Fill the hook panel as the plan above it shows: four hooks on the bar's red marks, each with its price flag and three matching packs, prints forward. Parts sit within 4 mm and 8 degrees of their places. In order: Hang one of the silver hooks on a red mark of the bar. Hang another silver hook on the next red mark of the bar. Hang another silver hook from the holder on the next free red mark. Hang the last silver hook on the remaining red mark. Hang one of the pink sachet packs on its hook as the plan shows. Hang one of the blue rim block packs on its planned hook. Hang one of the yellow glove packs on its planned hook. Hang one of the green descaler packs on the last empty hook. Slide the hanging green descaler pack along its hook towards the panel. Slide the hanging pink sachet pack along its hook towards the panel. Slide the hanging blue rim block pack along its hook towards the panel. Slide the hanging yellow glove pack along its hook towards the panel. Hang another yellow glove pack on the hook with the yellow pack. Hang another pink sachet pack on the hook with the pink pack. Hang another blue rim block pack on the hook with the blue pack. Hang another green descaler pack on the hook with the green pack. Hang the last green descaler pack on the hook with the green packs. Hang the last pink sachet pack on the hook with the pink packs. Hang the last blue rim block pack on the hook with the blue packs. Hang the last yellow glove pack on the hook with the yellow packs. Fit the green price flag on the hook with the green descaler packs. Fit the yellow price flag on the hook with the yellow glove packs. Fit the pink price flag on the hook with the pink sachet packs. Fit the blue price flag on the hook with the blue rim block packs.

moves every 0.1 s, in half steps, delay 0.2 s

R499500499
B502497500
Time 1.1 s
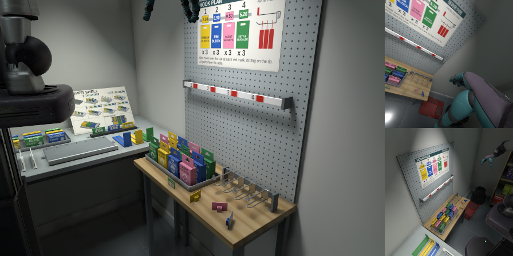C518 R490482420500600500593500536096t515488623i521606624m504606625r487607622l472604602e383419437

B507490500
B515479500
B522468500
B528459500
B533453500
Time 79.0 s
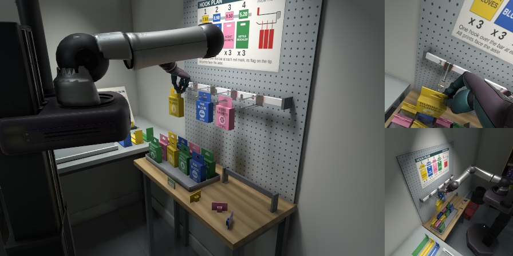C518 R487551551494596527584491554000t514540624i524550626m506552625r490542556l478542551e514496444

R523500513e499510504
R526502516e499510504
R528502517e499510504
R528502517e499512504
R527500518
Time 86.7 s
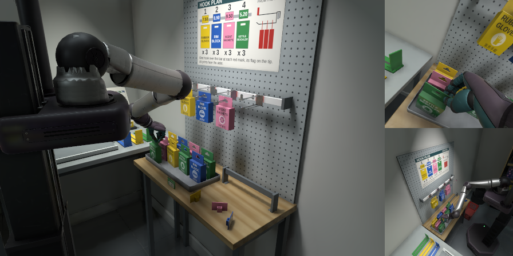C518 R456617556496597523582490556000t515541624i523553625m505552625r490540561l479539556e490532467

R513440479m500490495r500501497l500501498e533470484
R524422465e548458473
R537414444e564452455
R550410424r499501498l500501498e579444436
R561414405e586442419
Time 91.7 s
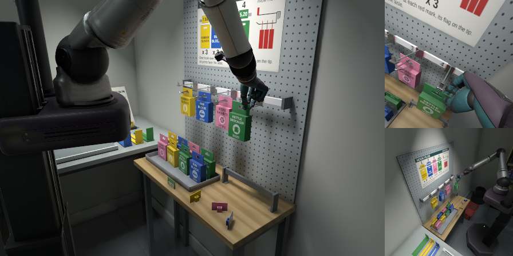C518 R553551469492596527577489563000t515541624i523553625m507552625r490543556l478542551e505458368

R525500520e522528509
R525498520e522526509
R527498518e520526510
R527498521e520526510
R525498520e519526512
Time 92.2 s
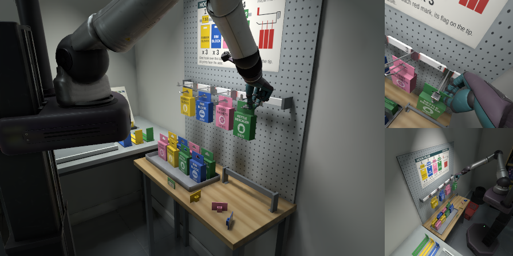C518 R559551473492596527577489563000t515541624i523553625m507552625r490543556l478542551e509464370

R521500516e515520511
R513502509e512514508
R506502505e507508507
Re504506504
hold
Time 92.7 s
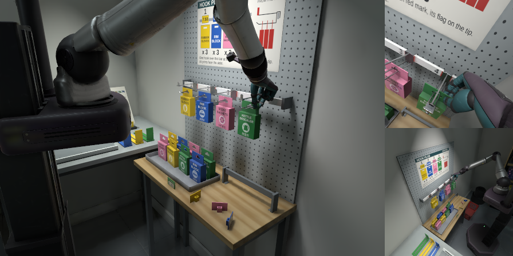C518 R563552476492596527577488563000t515541624i523553625m507552625r490543556l478542551e512467371

hold
R499498499
hold
Rt500514495i499494498m499492496
Rt500505499i500498500m500497499
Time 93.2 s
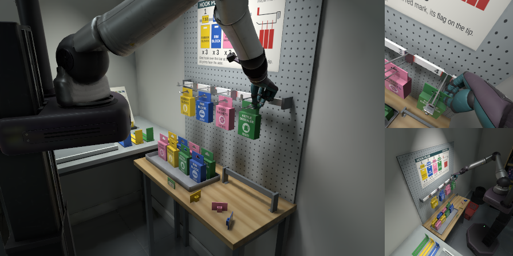C518 R563552477492596527577488563000t515541624i523553625m507552625r490543556l478542551e512467372

Rt500499500i500501500m500501500
Rt500497500i500503500m500503500
R497498500500498500500t500497499i500503499m500504499
hold
Rt500499500i500501500m500504500r500499501l500499501
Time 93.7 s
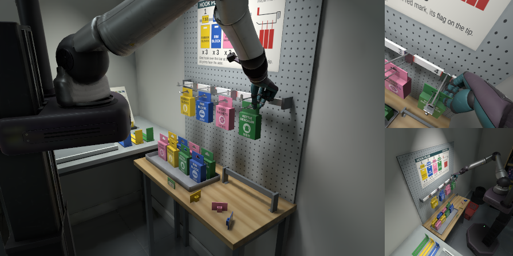C518 R563552477492596527576488563003t515538624i524556625m507554625r490543556l478542551e512468371

R499500499r500499502
R499496499r500498506l501498505
R499480499i500501500r500499504l501499503
R497460495t500499500r500497504l501498506
R488448489r500499505
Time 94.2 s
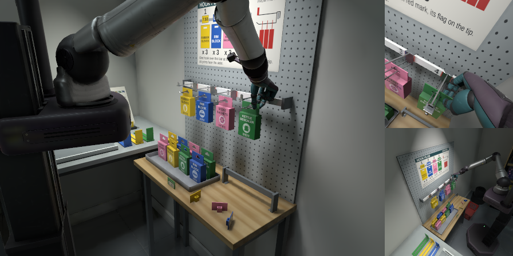C518 R563551477492596527576489564006t515537624i524557625m507558625r490541560l478540555e512468371

R476446479l500499504e472468477
R459452468e460458470
R448458462e454454467
R456472468r500500501e464468471
Re481484483
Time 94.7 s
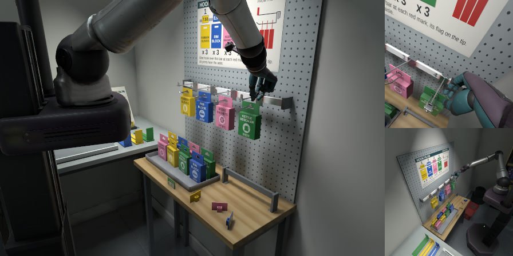C518 R558542472492596527576488564008t515536624i524558625m507558625r490540565l478539559e506462366

hold
hold
hold
hold
Rt500499500i500502501m499499499
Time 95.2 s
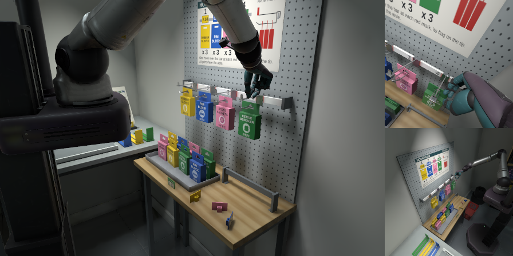C518 R555540470492596527576488564008t515536624i524558625m507558625r490540566l478539559e503460364

Rt500489502i500514503m499493494
Rt500472503i498530503m498483475
Rt500459500i495540499m500485460
Rt501462497i492534496m500493459
Rt500476496m501500475
Ri496508497
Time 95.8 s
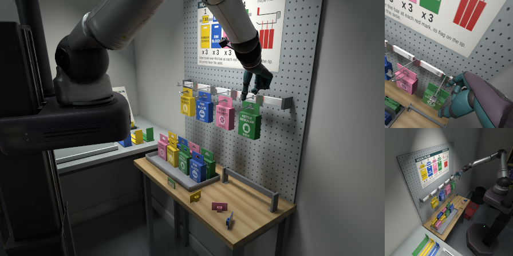C518 R555540470492596527576488564056t515498626i519598626m505541586r490540566l478539559e503460364

Rm501501496
Rt500499500
hold
hold
hold
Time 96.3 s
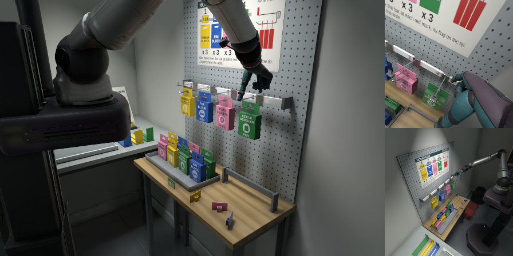C518 R555540470492596527576488564072t515487623i515606623m506543575r490540566l478539559e503460364

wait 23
R496498499t500502501i500498501
R487500491506504500500
R475502483510508501500
R473504479514514502500
R474510484516514503500
R473520492516514506500e458404592
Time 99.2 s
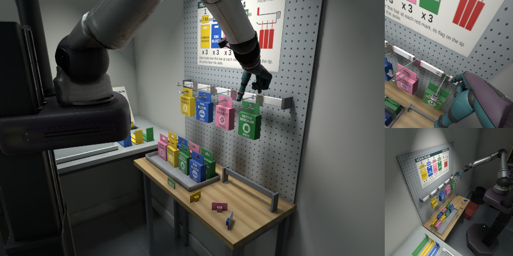C518 R554540469492595529577487562069t515490624i515604624m507543575r490540566l478539559e502458363

R478512491519516506500e443384639
R484504488526522507500e442394649
R488498487533530505500e457430617
R491504486537534506500
R492512488537534506500
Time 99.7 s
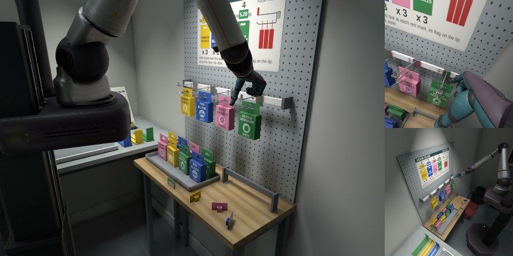C518 R549543468492590543585483550069t515490624i515604624m507543574r490540566l478539559e491437385

R495518490539534508500
R493522493539534508500
R491524495539536508500
R491524498539536508500
R491524498537534509500
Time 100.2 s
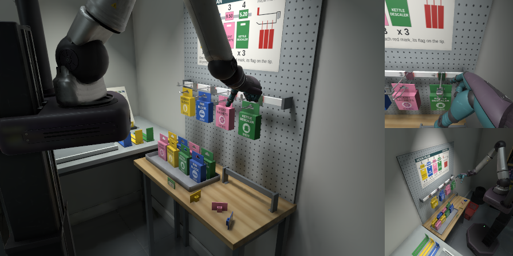C518 R548545467500575566594478525069t515490624i515604624m507543574r490540566l478539559e494439392

R490524499537534509500e555554496
R490524499537534509500
R490524499539534508500
R490524502539534508500
R489532503534532507500e565598470
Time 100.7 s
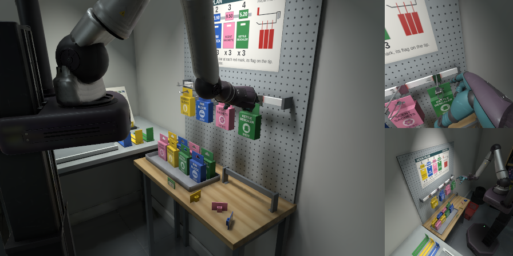C518 R547549468512558580598481499069t515490624i515604624m507543574r490540566l478539559e502446392

R481540507526526507500e568650391
R489522503519522503500e549702310
R499500499515518498500e524700312
R507486495512516495500e504664361
R503490497511514494500e500618428
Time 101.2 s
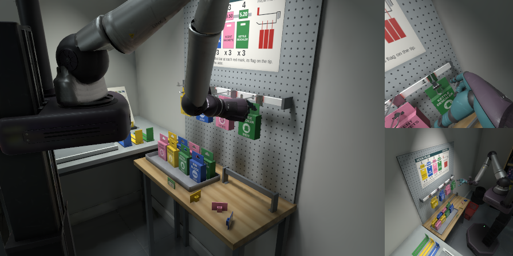C518 R545555469527541587596489475069t515490624i515604624m507543574r490540566l478539559e516477371

R499500501510514495500e506584473
R496510504510518495500
R495518506515528495500
R491524508519536493500
R488528511524542492500e529628564
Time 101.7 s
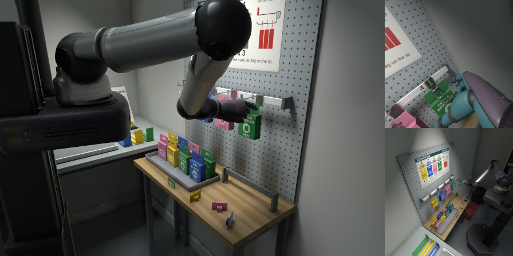C518 R546554469537535586593488465069t515490624i515604624m507543574r490540566l478539559e517493362

R487530512524544492500e522632574
R488530513524546492500e514632580
R489530515524546492500
R495530517525546490500e496622585
R503526521524544492500e486618579
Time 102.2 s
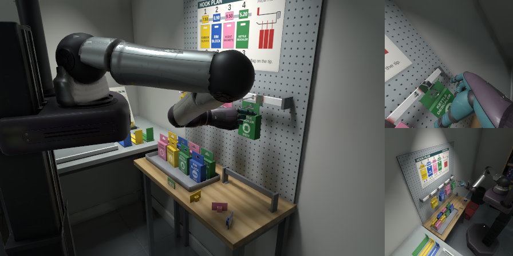C518 R546559471563519576578491438069t515490624i515604624m507543574r490540566l478539559e522521377

R513524528524542492500
R523518531518536495500
R536512535512524495500
R543506536507514498500
R546500533
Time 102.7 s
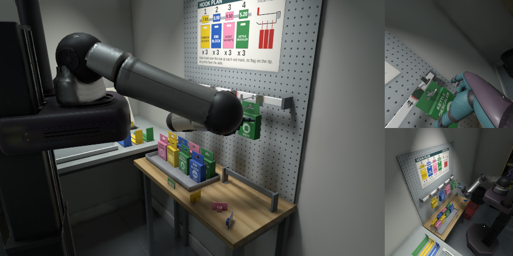C518 R549564475582505557557499418069t515490624i515604624m507543574r490540566l478539559e520539392

R535498526
R522498517
hold
hold
hold
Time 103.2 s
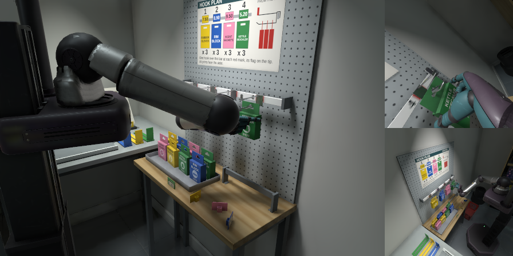C518 R556564481584504553553500415069t515490624i515604624m507543574r490540566l478539559e520539397

hold
Rt500507501i500493501
hold
Rt500506501i500493501
Rt500504500i500495500
Rt500503500i500495500
Rt500499500i499500500
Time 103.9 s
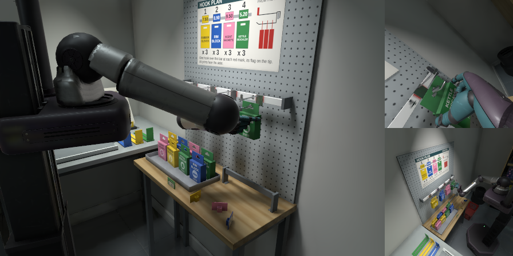C518 R556564481584504554554500416058t515497625i516596626m507543574r490540566l478539559e520539397

Rt500504501i500496501m500500499r500500499
Rt500509501i500492501m500500497r500500497l501501498
Rt500510501i500490501
Rt500510501i500490501m500500497r500500497l501501497
Ri500489501m500500497r500500497
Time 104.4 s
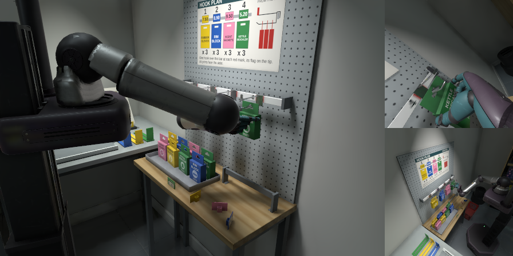C518 R556564481584504554554500416056t515498625i515594626m507543573r490540564l479539558e520539397

Rm500500497l500500498
Rm500500497r500500497l500500498
hold
Rm500500497r500501497l500501498
R500498497500498500500
R501496496500494500500m500500497r500501498l500501498e496506483
R504494496500492503500e496506475
R505492494499490504500m500501498r500501498l500501498
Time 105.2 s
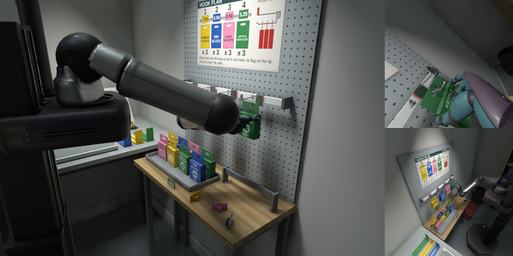C518 R556564481584504554554500416055t515498625i515594626m507543566r490541558l478541553e520539397

R511490499499490504500
R519492509
R527494518i501490501m500501499r499502499
R531496522
R528498520
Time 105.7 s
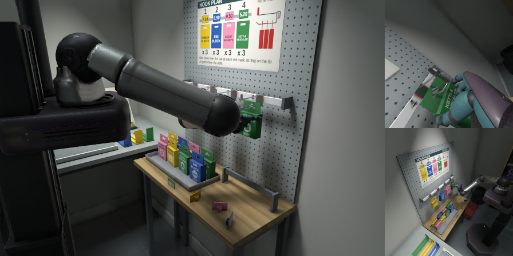C518 R559563482581506559559501419056t515498625i515594626m507544564r490542556l478542551e520539393

R521502513
R512504508
hold
hold
hold
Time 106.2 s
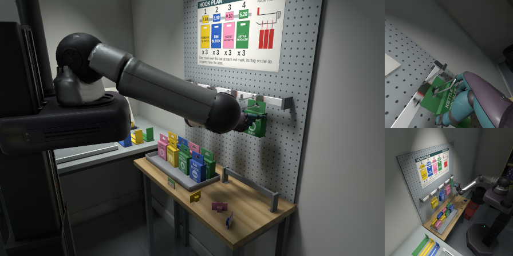C518 R563563486580506559559501419056t515498625i515594626m507545563r490543556l478542551e520538395

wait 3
R498498496
hold
hold
R500498497t501505501i500495501
Rt500501500i500499500
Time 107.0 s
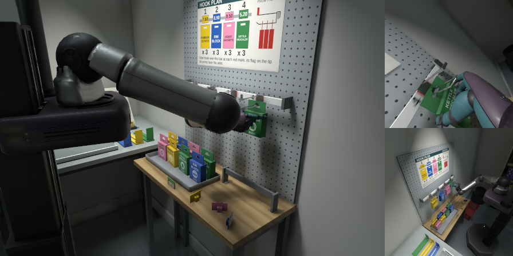C518 R564564486580506559559501419056t515498625i515594626m507545563r490543556l478542551e520538395

Rt500498500i500502500
Rt500497500i500503500
Rt500494499i500506500m500499502r500499502l500499501
Rt500492498i500506499m500499506r500498504l501498503
Ri500507498r501497505l501498506
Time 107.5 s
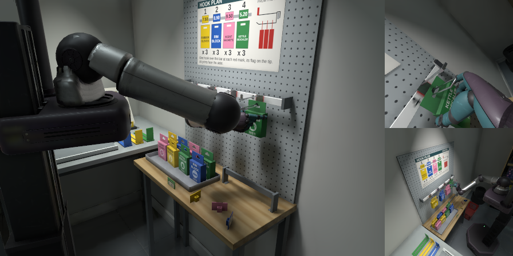C518 R564564486580506559559501419060t515496625i515596626m507545563r490543556l478542551e520538395

Rt500496499m500500506r500499506l500499504
Ri500506498m500500506
Rr500500504l500500502
Rr500500502
Ri500503499r500500502
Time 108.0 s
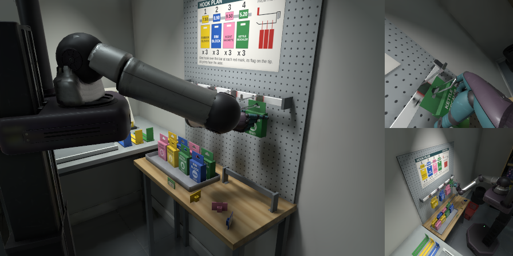C518 R564564486580506559559501419070t515488623i515602625m507544572r490541563l478540556e520538395

Rr500500502l501500502
hold
hold
Rm500500501l500499501
hold
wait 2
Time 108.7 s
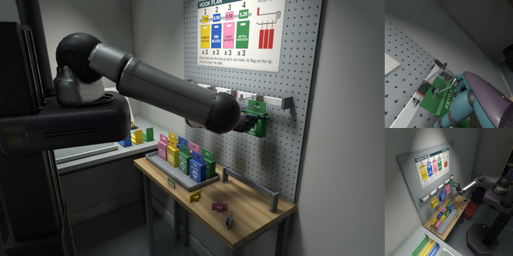C518 R564564486580506559559501419072t515488623i515606624m507544575r490540566l478539560e520538395

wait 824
R481498485t500502501i500498501
R462500474
R441500458
R428498449
R420494439500498500500e498492460
R419490435499492499500
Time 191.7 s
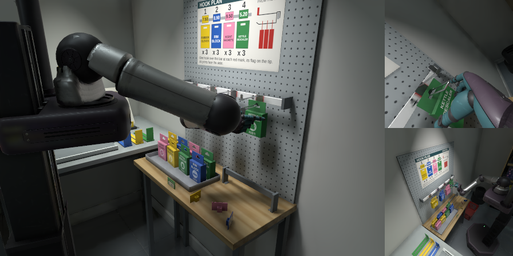C518 R557564481580506559559501419069t515490624i515604624m507544575r490540566l478539560e520539392

R434476441497480500500
R455464449493468502500
R471456458490458502500
R480452463487452502500e502372399
R481450464487450502500e492356404
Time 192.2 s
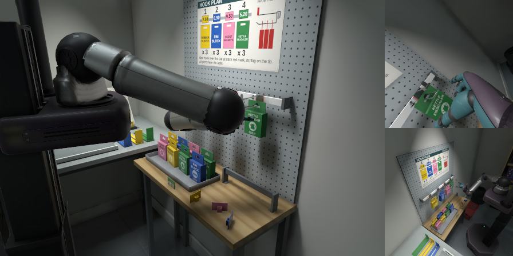C518 R545560471573508568568499427069t515490624i515604624m507544575r490540566l478539560e520533382

R481448467486448504500e478348402
R483448468488448505500
R483448468488448505500
R483450468488450505500
R484448470487450502500
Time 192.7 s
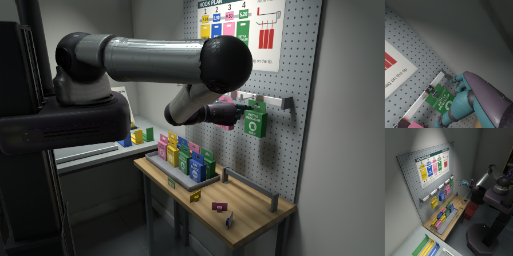C518 R541550466546515587589496454069t515490624i515604624m507544575r490540566l478539560e518507363

R484448470487448502500e408368426
R486448471487448502500e401386430
R484448470486448504500e392412425
R484450473486448504500
R486452474486450504500
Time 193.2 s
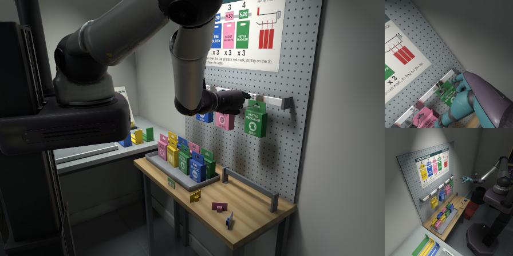C518 R537540460510524597599495491069t515490624i515604624m507544575r490540566l478539560e499476345

R486456477487452502500e405566399
R493464478487462502500e412654389
R499470477489472501500
R503472479493480499500e437738433
R502472480494482497500e454706470
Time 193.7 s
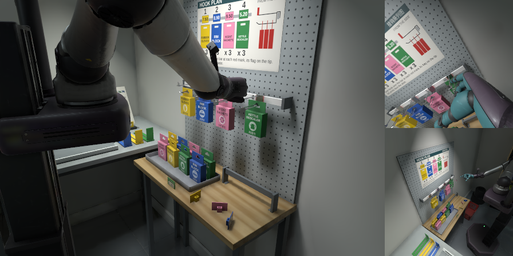C518 R532533457481531593598499520069t515490624i515604624m507544575r490540566l478539560e485481330

R498474485496480499500
R490478491492478500500
R485480492486478501500
R482492500479488500500
R478510510470504500500e518372500
